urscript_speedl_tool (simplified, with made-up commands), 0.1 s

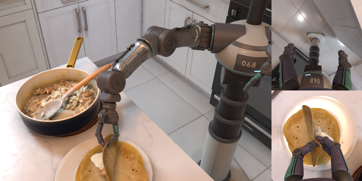R -84 630 527, -8 81 -58, -98 3 17, 0, tips 0 -3 94, 8 4 96, -8 5 96. L 357 521 622, 0 100 0, -98 0 18, 83, tips 0 50 96, 8 -49 97, -8 -49 97. Camera 719, 0 64 77, 100 0 0

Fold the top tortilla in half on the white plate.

right: speedl(in_tool([0.000, 0.000, 0.000, 0.00, 0.00, 0.00]), a=5)
right: rq_move(255)
right: set_thumb([0.000, 0.000, 0.000])
right: set_index([0.000, 0.000, 0.000])
right: set_middle([0.000, 0.000, 0.000])
left: speedl(in_tool([0.000, 0.000, 0.000, 0.00, 0.00, 0.00]), a=5)
left: rq_move(0)
left: set_thumb([0.000, 0.000, 0.000])
left: set_index([0.000, 0.000, 0.000])
left: set_middle([0.000, 0.000, 0.000])
